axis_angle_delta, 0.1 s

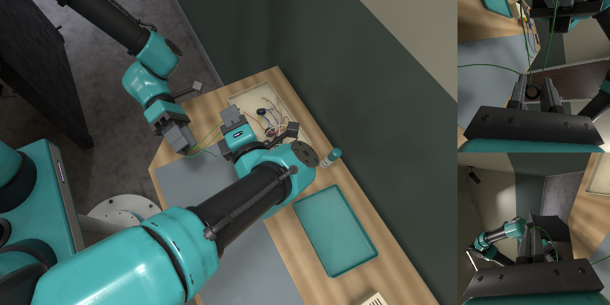R 653 -87 217, 12 98 -16, 26 -19 -95, 0. L 538 -80 163, 11 -98 -16, -47 -19 86, 28. Camera 528 -335 686, 16 34 -93, 89 -45 -1

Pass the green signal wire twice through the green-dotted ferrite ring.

right position: 0.1 0.5 -0.5; gripper: 0.0
left position: 0.0 0.0 0.0; gripper: 0.1
